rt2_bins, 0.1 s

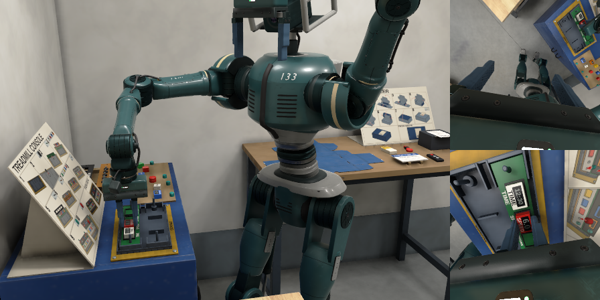R 537 -144 944, -1 0 -100, 82 -58 -1, 23. L 379 172 1385, 0 0 -100, 0 -100 0, 110. Base. Camera 1128 798 1472, -68 -67 -30, -70 72 -2

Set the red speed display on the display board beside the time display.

0 128 128 128 128 128 128 166 128 128 128 128 128 128 0 128 128 128
